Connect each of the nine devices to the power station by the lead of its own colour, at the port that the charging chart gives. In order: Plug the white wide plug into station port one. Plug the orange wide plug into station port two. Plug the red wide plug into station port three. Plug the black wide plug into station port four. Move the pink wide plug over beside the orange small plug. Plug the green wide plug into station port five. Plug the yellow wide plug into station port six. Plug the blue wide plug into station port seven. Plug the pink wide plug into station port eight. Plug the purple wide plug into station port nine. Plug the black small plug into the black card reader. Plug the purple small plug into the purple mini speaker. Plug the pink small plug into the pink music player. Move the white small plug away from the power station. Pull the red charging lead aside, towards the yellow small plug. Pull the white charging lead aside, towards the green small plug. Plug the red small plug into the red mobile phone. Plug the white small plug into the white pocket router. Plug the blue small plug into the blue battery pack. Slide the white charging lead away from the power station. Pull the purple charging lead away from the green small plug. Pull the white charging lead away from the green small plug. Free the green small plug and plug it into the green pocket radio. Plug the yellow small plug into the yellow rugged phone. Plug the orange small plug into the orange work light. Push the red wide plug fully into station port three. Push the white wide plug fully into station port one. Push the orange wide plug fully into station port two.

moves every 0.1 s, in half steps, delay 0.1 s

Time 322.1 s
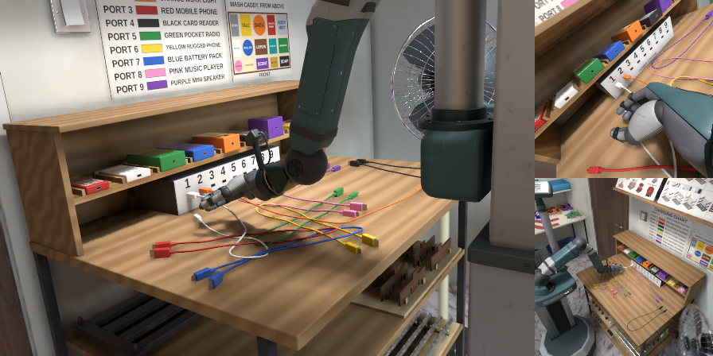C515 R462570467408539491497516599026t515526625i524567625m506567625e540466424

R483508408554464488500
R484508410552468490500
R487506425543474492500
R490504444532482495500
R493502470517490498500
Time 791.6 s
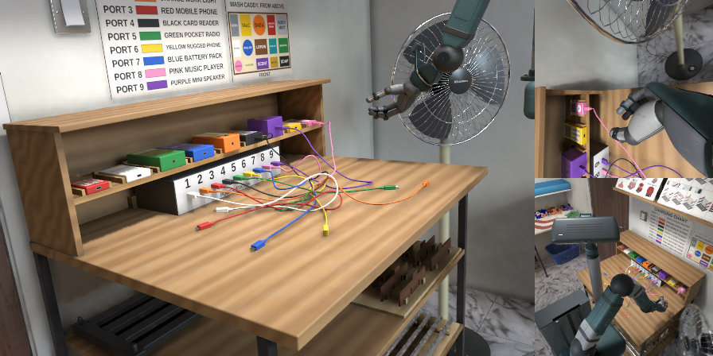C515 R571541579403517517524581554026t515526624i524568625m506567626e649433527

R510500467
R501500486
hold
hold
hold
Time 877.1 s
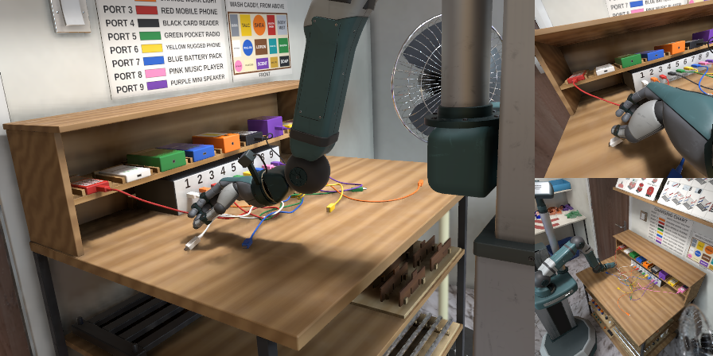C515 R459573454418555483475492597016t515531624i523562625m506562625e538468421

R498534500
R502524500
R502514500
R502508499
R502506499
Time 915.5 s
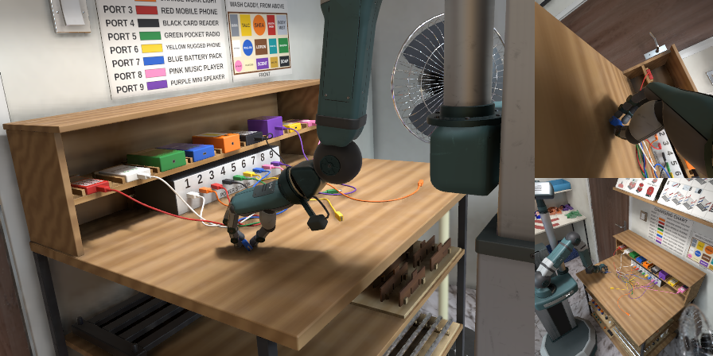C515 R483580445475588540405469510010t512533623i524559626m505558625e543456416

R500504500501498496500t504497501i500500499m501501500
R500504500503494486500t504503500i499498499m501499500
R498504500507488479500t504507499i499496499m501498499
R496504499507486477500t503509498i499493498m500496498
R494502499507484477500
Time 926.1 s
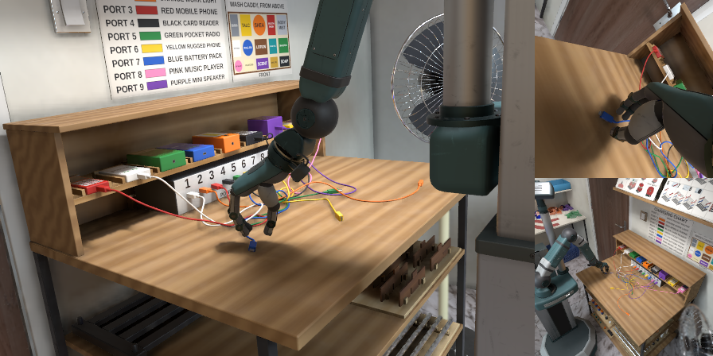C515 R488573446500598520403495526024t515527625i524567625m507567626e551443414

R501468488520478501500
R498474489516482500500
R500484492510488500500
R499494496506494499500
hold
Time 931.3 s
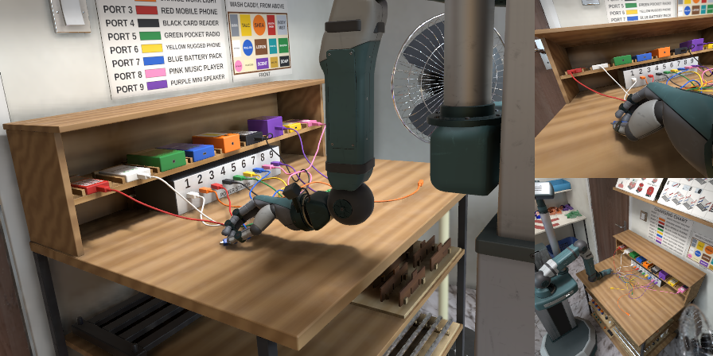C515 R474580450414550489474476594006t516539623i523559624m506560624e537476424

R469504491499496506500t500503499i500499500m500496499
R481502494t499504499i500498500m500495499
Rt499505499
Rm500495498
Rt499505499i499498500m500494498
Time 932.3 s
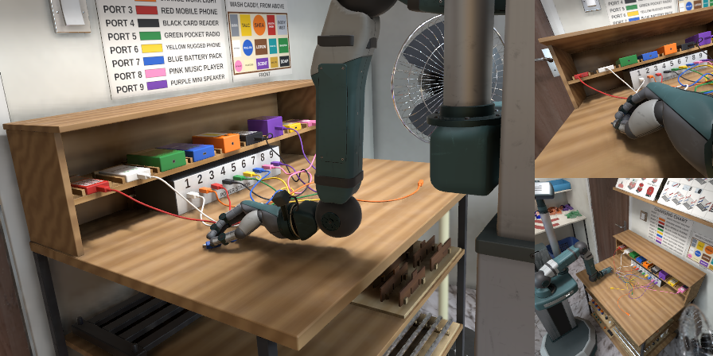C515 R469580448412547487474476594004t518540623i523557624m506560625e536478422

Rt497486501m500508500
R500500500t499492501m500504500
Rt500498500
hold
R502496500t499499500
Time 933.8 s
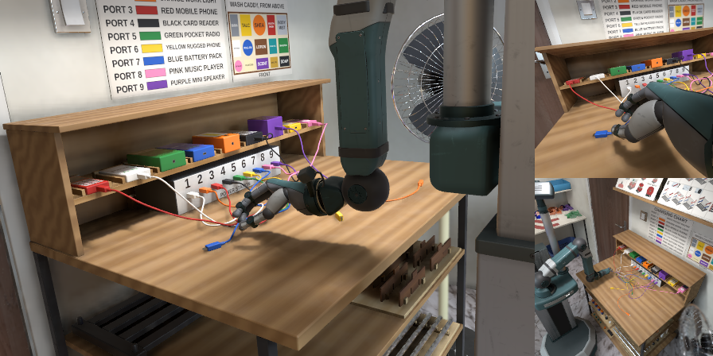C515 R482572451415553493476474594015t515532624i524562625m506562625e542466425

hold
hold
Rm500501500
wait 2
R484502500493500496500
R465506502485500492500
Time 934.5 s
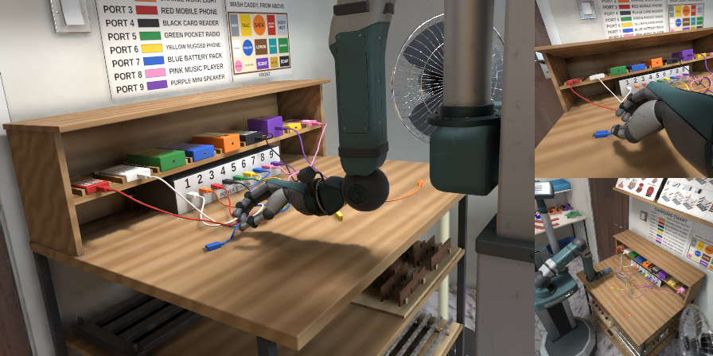C515 R481572451416553492476476594016t515531624i524563625m506563625e542466424

R446512504480500489500
R437518504477500486500
R450522503480500489500
R471526501487500493500
R489522502
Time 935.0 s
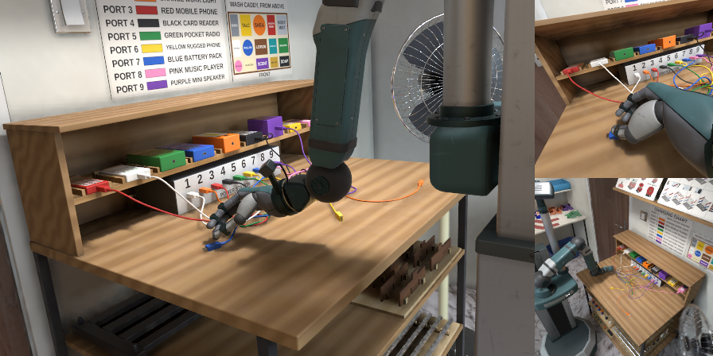C515 R468578451420558483475494597016t515531624i524563625m506563625e540467422

R498514500
R502508499
R503506497499500498500t497500500
R506504493
R509502490t495498501
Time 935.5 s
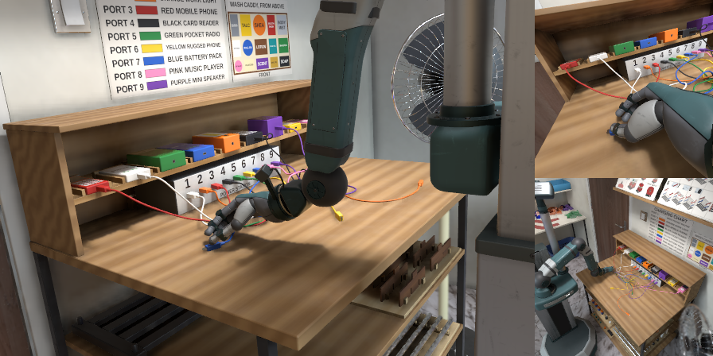C515 R468579450421559482475496597014t519534624i524563625m506563625e539467422

R508502492502498500500t494497501
R506502493t494497501
Rt497499500
hold
hold
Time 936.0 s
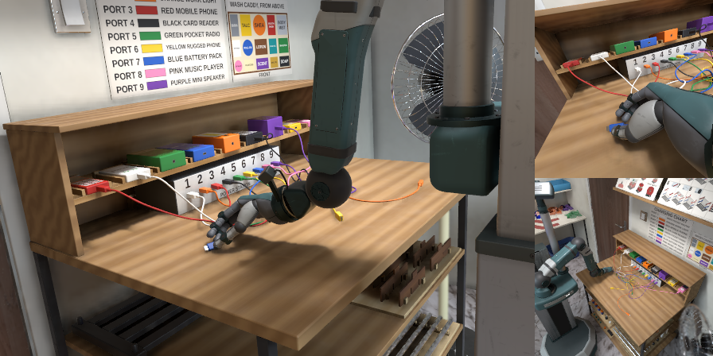C515 R469580449421559481474495596017t513530625i524563625m506563625e539467421

hold
R502502499504498501500t500501499
R503502495510496502500t501502499i500496500m500496500
R502502492515494506500t502502500
R502502490521492507500t501500500i500496500m500495500
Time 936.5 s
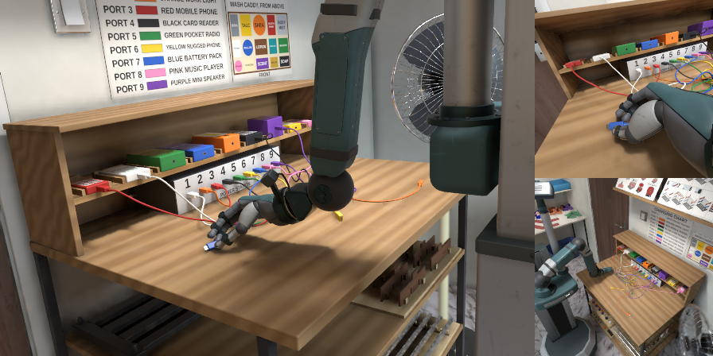C515 R470580448420558483472489595014t514531624i524560625m506561625e538469421

R503504488525492508500t501499500i500495500m500501500
R503502488525492508500m500501500
R500502492515496506500i500495500
Ri500495500
hold
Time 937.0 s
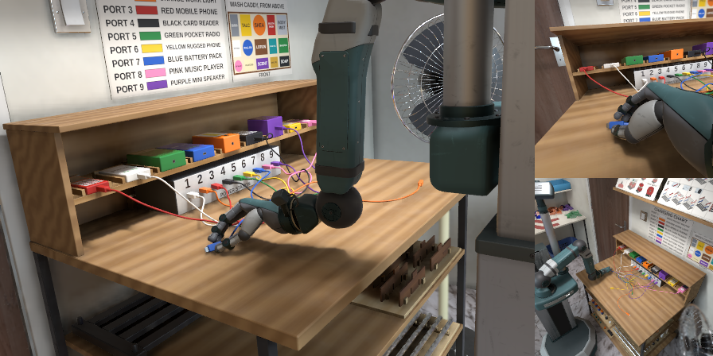C515 R470580446418557488468473591011t516531624i524554626m506561626e537474421

Rt500505499i499498499m500496499
Rt500508498i499498498m500494498
hold
Rt500506498i500498499
Rt500507498i499497499m500496498
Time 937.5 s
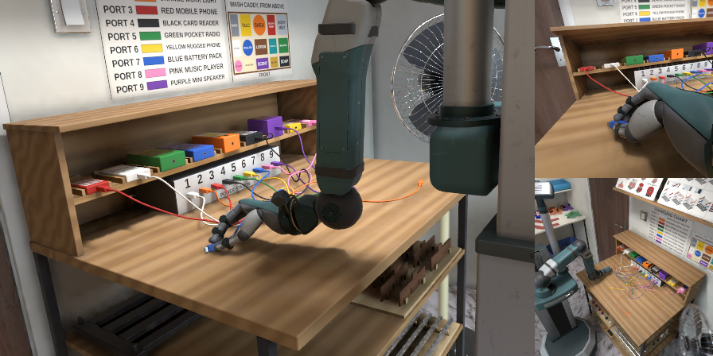C515 R470580446418556488468473591004t516536623i523551624m507558625e537474421

R500498500t501510497i499496498m499494497
R500490500t501513496i498494498m499493497
R502482500t501513496m499493497
R502486500t501513496m500492497
Rt500513495i499495498m500491496
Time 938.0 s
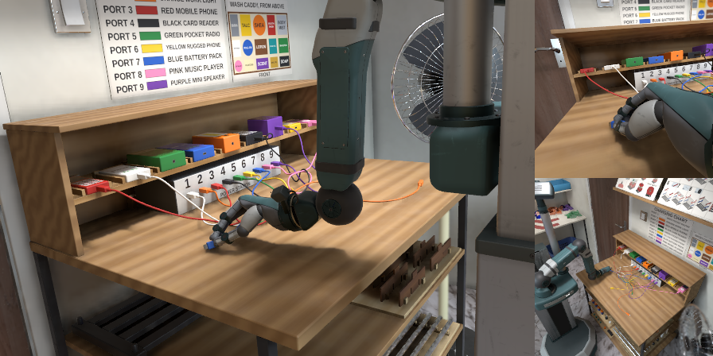C515 R470578446418556488468473591000t516539623i522548624m506557624e537472421

Rt500514495i499494498m500490496
Rt500515494i499493497m499489495
R502496500i499494498
R508482510500502500500t500515495m499490496
R515466522500506500500t500514495i499496499
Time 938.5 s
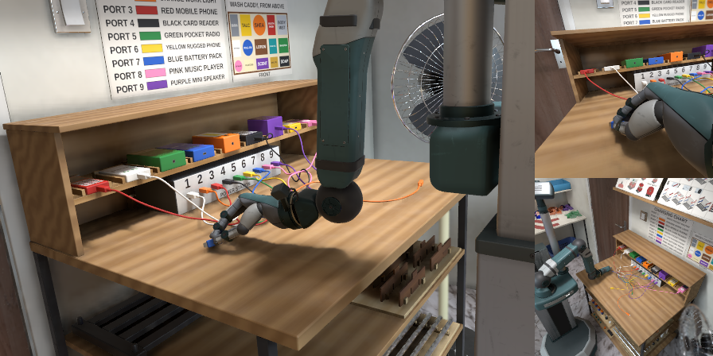C515 R471577447418556488468473591000t516539623i523547624m506556624e538470421

R528446539500508500500i499495498
R534434555500512500500
R535436570500514500500
R533444580500516500500t499510497i499497499m500493497
R530450583498516501500
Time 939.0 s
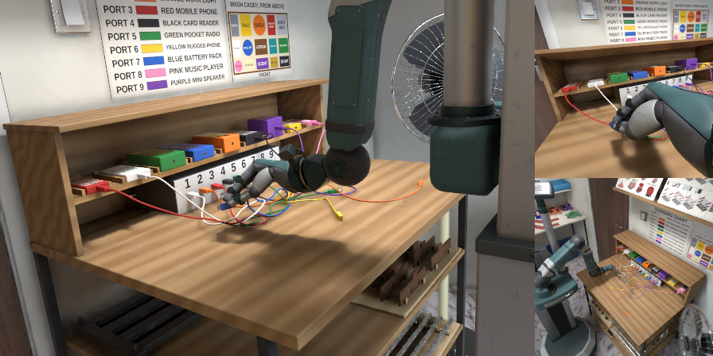C515 R478562462418557498479473594000t516538623i523547624m506556625e547457426

R526454584493518503500
R515466577480520508500
R504478569464522512500
R494488562453526518500t499512495i499496498m499492497
R491492557446528520500t500514495i498495498m499491497
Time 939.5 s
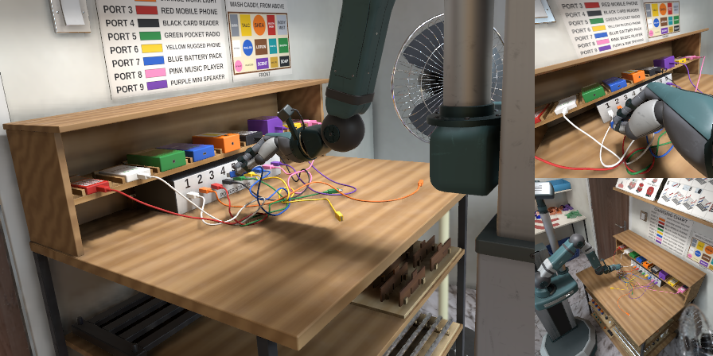C515 R480554481413549501498496600000t516538624i523547624m506556625e555451430

R489494555444530522500t500515494
R489494555446532522500t500516494i498494498m500490496
R488494553446534520500
R488494553446534520500
R490492553448536521500
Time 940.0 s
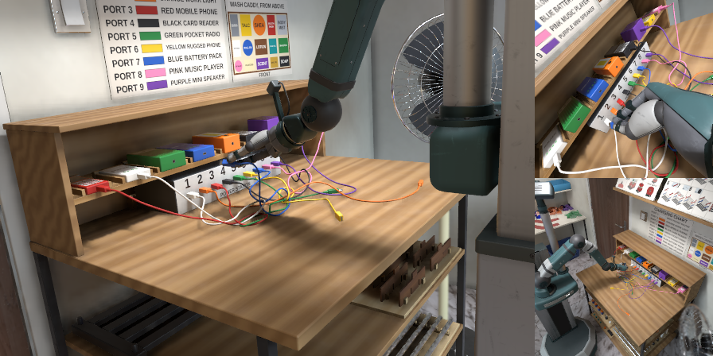C515 R476552495406532507522546586000t516538624i523546624m507556626e556451431

R490494553448538519500t500518493i498494497m499489495
R488494553448540519500
R486494552451540517500
R482498549462534514500
R477502544473524510500
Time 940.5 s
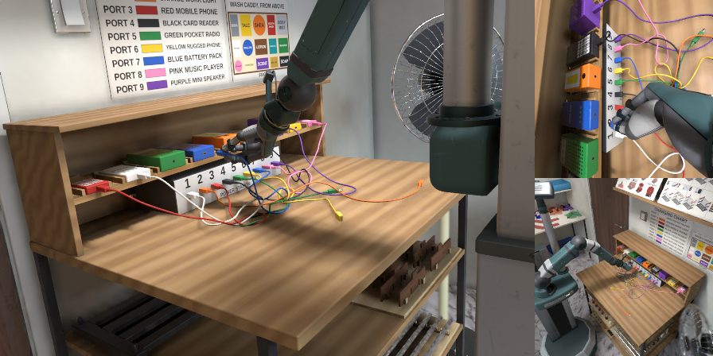C515 R472550509407524527535580548000t516538624i523546624m507555626e556455434

R476508533485514505500
R479510522t500515495i498496498m499491496
R489506512t499513496i498497499
Rt499512496m499492497
hold
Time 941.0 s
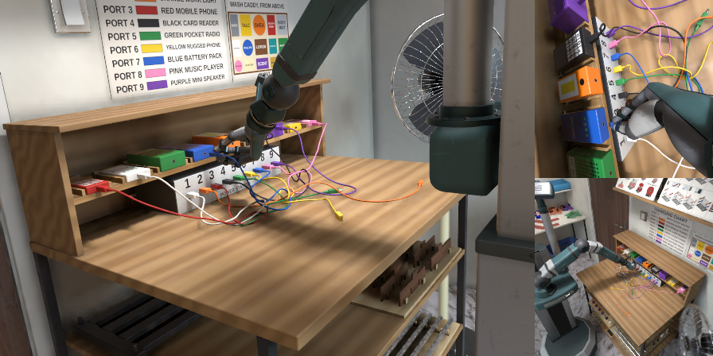C515 R467552514408524531536584540000t516538624i523547625m506556626e554460436

hold
hold
hold
hold
R492500506507500506500
R489502514510500511500
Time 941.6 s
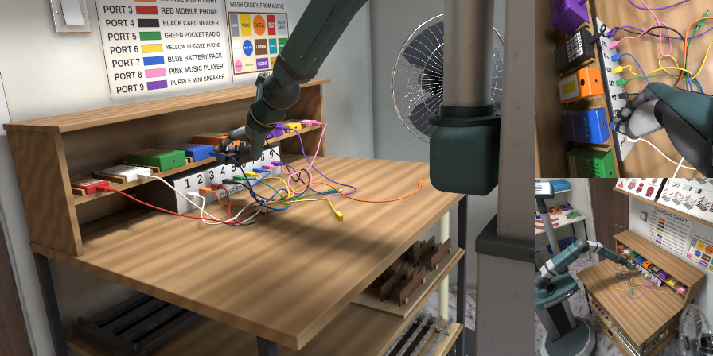C515 R467552515408522532535584542000t515538624i523546624m506556626e553461436

R491504512508500508500
hold
hold
hold
R498500501
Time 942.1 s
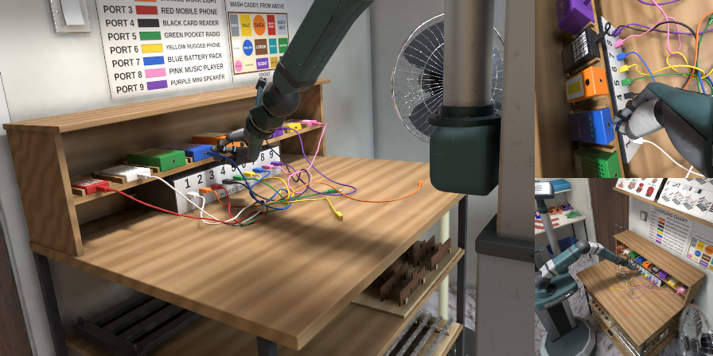C515 R466552516407518532532583545000t515538624i523546624m506556626e553463437

R496502501
R495504503
R495504503
R495502503
R495500503
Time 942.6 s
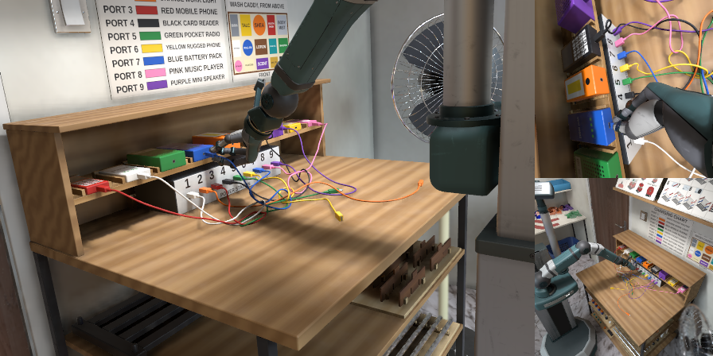C515 R465553517407518532532584545000t515538624i523546624m506556626e552465437

R497498503
Rt500513495i499496498m500491495
Rt500515495i499495498m500490495
Rt500517494i498494497
Rt500518493m499490495
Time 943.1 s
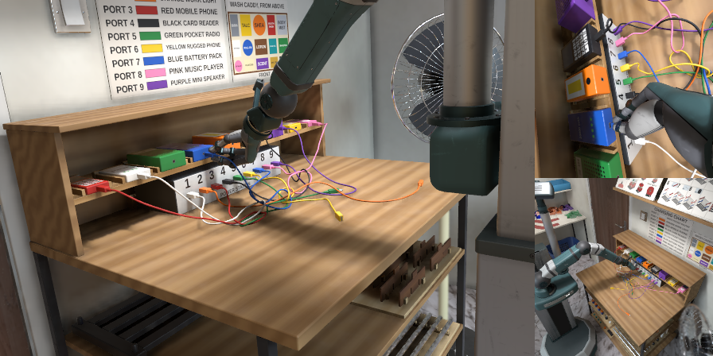C515 R464553517407518532532584545000t515537624i523546624m507555625e552465437

Rt501522491i498492496m499488494
R495498503t502531485i496488494m498484491
R493498504t503532485i496487494m498483491
R490498508i495490495
R487498511t503532484i495490495m496482491
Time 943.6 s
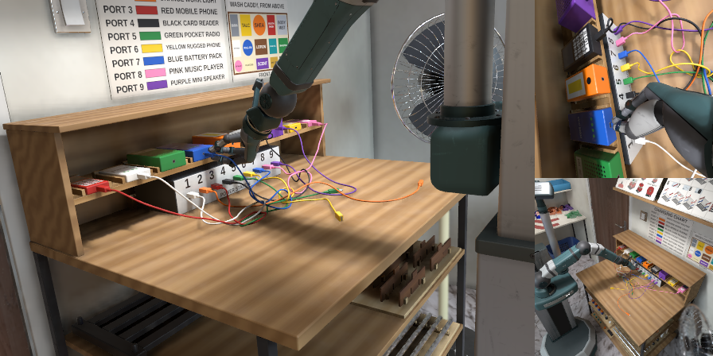C515 R464553518407518532532584545000t515538624i523544623m508555625e552466438

R485498511i496489494
R483498512
R483498512
hold
hold
R485496513507494496500
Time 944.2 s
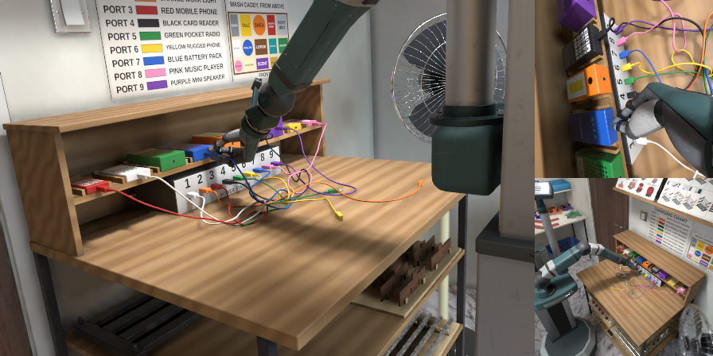C515 R463553518407518532532584545000t515539624i522545624m508555625e552466438

R485496513512488493500
R485498511504496499500
R485500511494508509500
R485502511487514513500
R485504511489514514500
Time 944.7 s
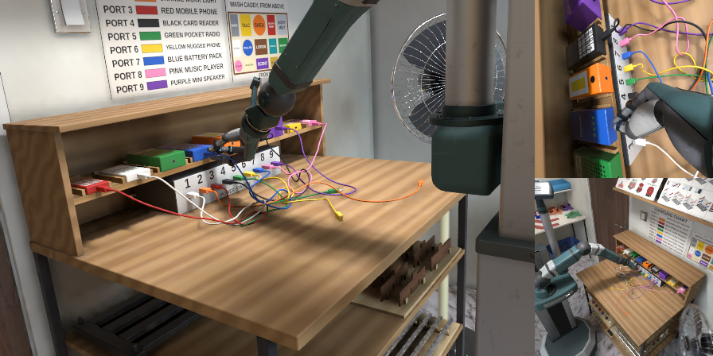C515 R463552518407518532532584545000t515539624i522545624m508555625e552466438

R485502511497504503500
R489498510508492494500
hold
R490498508
hold
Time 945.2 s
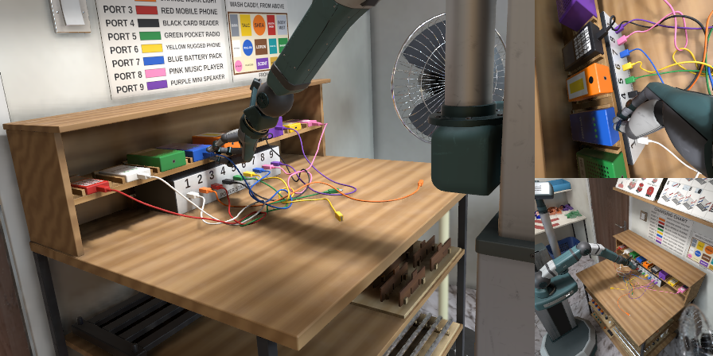C515 R463553518407518532532584544000t515539624i522545624m508556626e552467438

hold
R498500501t504529486m497483491
R505500497502500500500t503527488i497489495m497484492
R505500497t503526488i497490495
Rt503524489m500485492
Rt503524490
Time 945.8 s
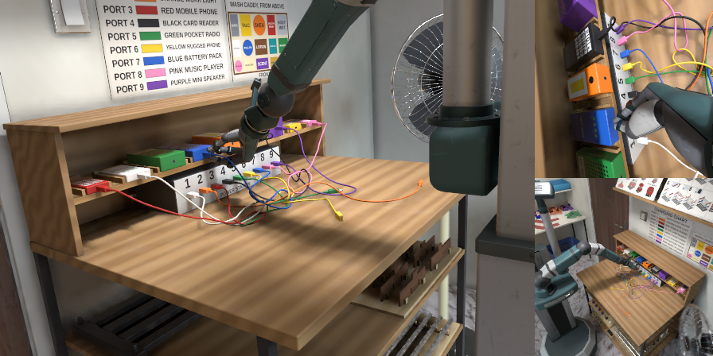C515 R463552518407517532531584545000t515539624i523544623m505556626e552466438

Rt503524490i497493497
Rt502518494i498497499m499488495
R498500501t501511497i499500500m499492497
R495500505t500508498i499499500m499494498
Rt500503499m500498499
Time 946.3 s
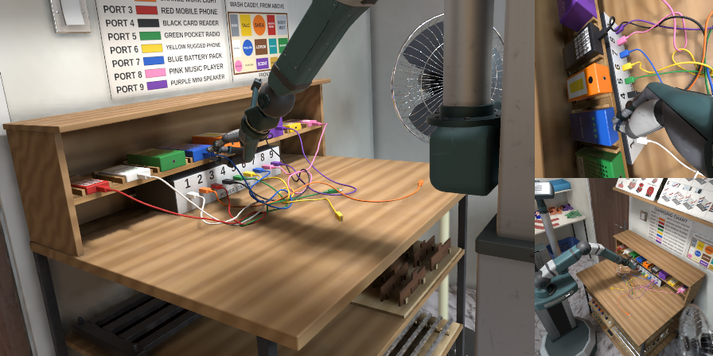C515 R463553518407518532531584545000t515537625i523545624m507556626e552466438

R500500500t500500499i500499500m500501500
Rt500498499i500501500m500503499
Rt500496499i501503500m500505499
Rt500492500i502515502m500511499
Rt501494500i502517502m500509499
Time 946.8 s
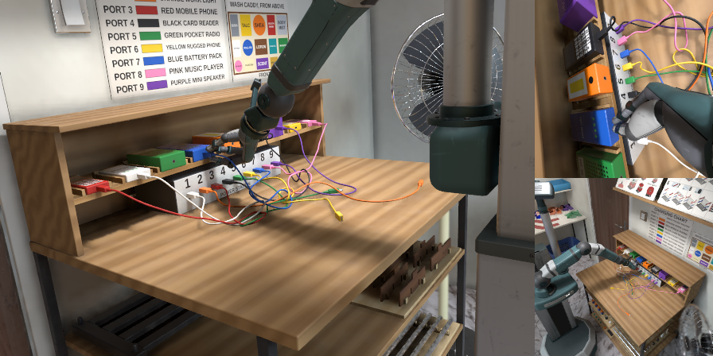C515 R463553518407517532531584545003t514534624i523544624m507560626e552466438

Rt500496500i500516501m499503500
Rt500499500i499510500
hold
R502498499
R509498498
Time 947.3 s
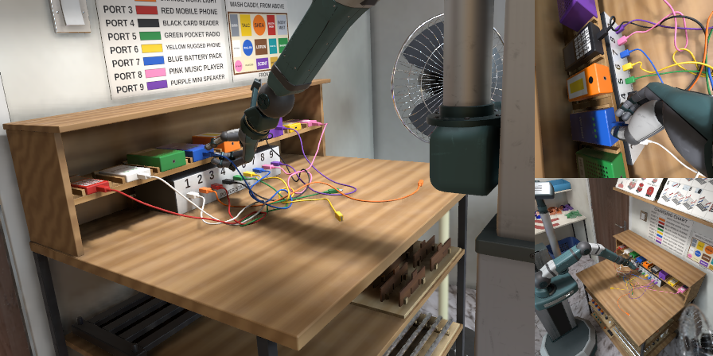C515 R463553518407518532531584545020t515529624i524564625m506565625e552466438

R518496494
R529492490500502500500
R538486488
R545478490500504500500
R547470492500504500500
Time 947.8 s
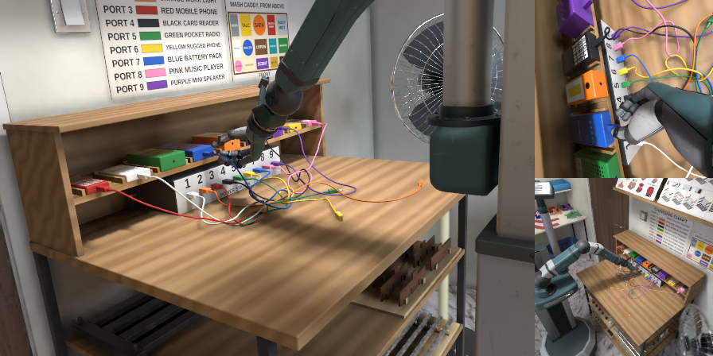C515 R470551516407518534532583545020t515529624i524564625m506565625e555459436

R538470495500504500500
R526476496
R515488499
R506496501
hold
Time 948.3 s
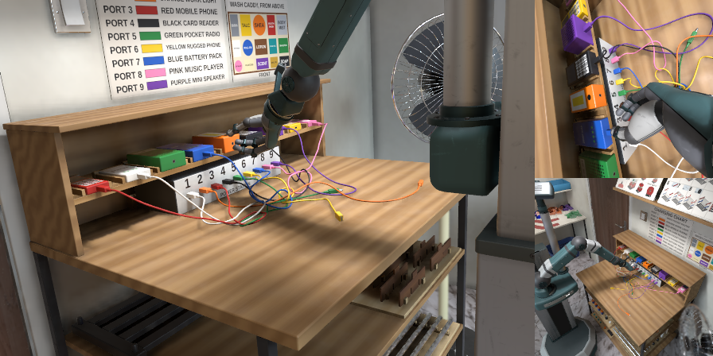C515 R477545515408518536533583544020t515529624i524564625m506565625e559452435

hold
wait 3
R515496489500502500500
R534492477
R556488464500502500500
R568486456500502498500
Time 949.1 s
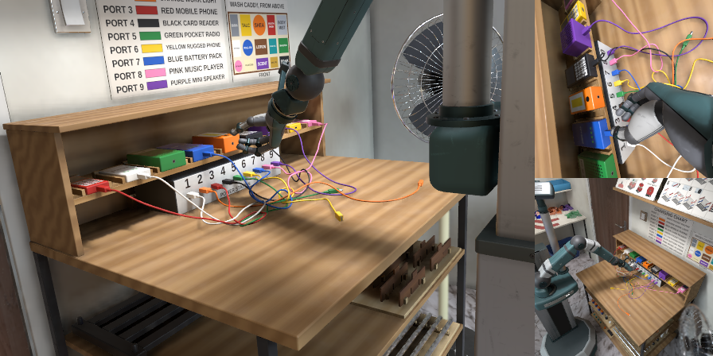C515 R480545513409518536534583544020t515529624i524564625m506565625e560450434

R566492454499496487500
R556500454497488477500
R543512459496478464500
R533520465494468454500
R528524468493462451500
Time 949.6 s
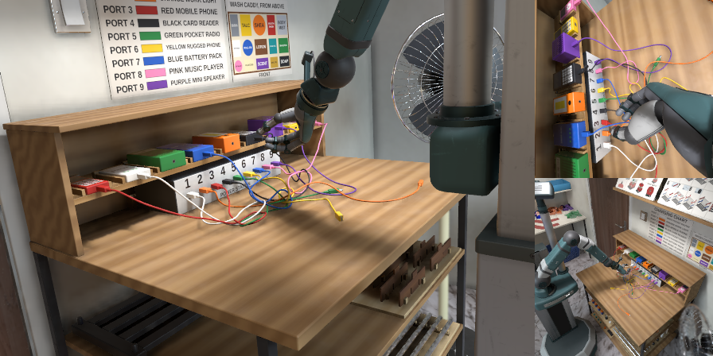C515 R497545501411536527545576547020t515529624i524564625m506565625e568438428

R526522467491460453500
R526524467488458454500
R524524469485456458500
R524526469483454459500
R524526469482452463500
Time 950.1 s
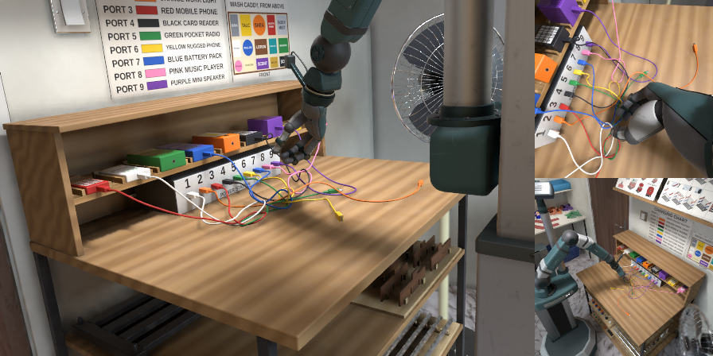C515 R504553491429570491553561559020t515529624i524564625m506565625e569438429

R524526469479452466500
R521526470479454468500
R518522475481462477500
R512516482485472484500
R506508491492486492500
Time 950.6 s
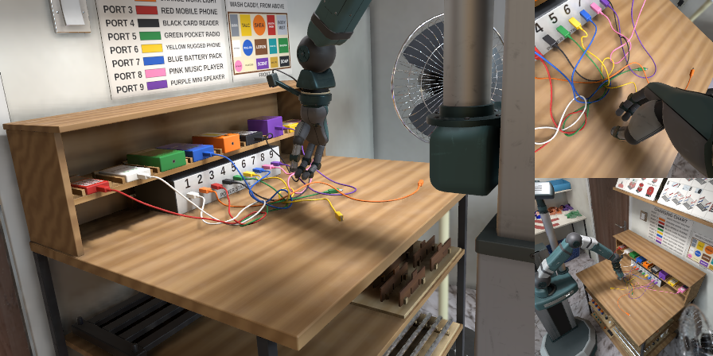C515 R511560482461581456544559568020t515529624i524564625m506565625e566444433

R503502497
hold
hold
R498494501505488503500t500505500i500496500m500496500
R493488503511474507500t500504499i500498499m500498499
